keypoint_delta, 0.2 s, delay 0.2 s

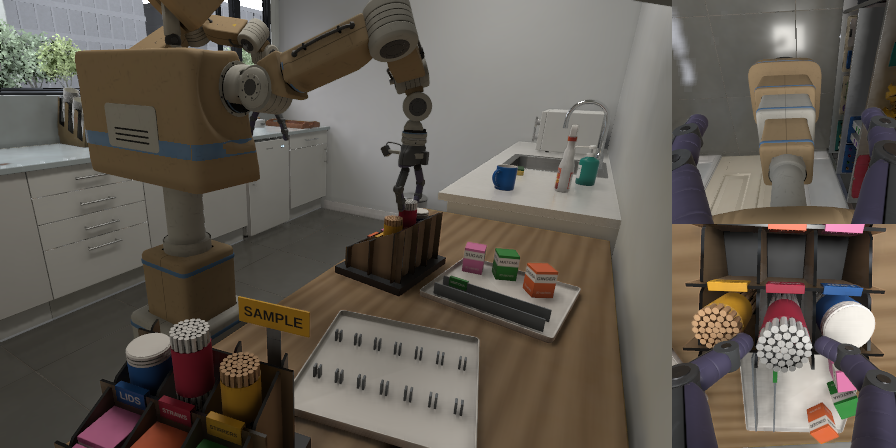R 191 277 995, 0 100 0, 63 0 77, 52, tips 0 -34 146, 0 34 147. L -219 157 1351, 0 100 0, 85 0 -53, 126, tips 0 75 146, 0 -74 147. Base. Camera 1309, 1 32 95, 100 -3 0

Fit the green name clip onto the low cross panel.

R504462496513501499490501498t500506500i500494500 L500500500 B500500500
